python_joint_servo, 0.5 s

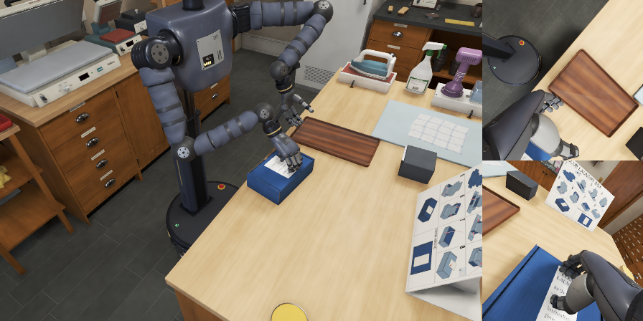R joints 24 10 -48 105 -3 -87 52, 498 -10 964, 3 6 -100, 100 -3 2, 46, tips 15 16 125, 21 78 125, 4 77 124, -12 78 122, -27 80 109. L joints 96 43 -127 134 44 -76 -80, 434 202 1034, 87 5 -48, 49 -16 86, 83, tips 15 2 124, 21 -95 125, 4 -96 126, -13 -96 121, -28 -97 106. Torso joints 847. Base. Camera 931 -814 1799, -47 57 -68, 78 63 -1
right.servo_j([0.414, 0.175, -0.843, 1.841, -0.060, -1.521, 0.916])
right.gripper.move(0.046)
right.move_thumb(0.015, 0.016, 0.125)
right.move_index(0.021, 0.078, 0.125)
right.move_middle(0.004, 0.077, 0.124)
right.move_ring(-0.012, 0.078, 0.122)
right.move_little(-0.027, 0.080, 0.109)
left.servo_j([1.669, 0.744, -2.221, 2.345, 0.776, -1.319, -1.398])
left.gripper.move(0.083)
left.move_thumb(0.015, 0.002, 0.124)
left.move_index(0.021, -0.095, 0.125)
left.move_middle(0.004, -0.096, 0.126)
left.move_ring(-0.013, -0.096, 0.121)
left.move_little(-0.028, -0.097, 0.106)
torso.move(0.847)
base.move(0.000, 0.000, 0.000)

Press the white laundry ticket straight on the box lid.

right.servo_j([0.454, 0.181, -0.834, 1.894, -0.014, -1.606, 0.909])
right.gripper.move(0.053)
right.move_thumb(0.015, 0.012, 0.125)
right.move_index(0.021, 0.082, 0.125)
right.move_middle(0.004, 0.084, 0.127)
right.move_ring(-0.012, 0.082, 0.122)
right.move_little(-0.027, 0.084, 0.109)
left.servo_j([1.672, 0.744, -2.219, 2.347, 0.779, -1.321, -1.399])
left.move_index(0.021, -0.096, 0.125)
torso.move(0.846)
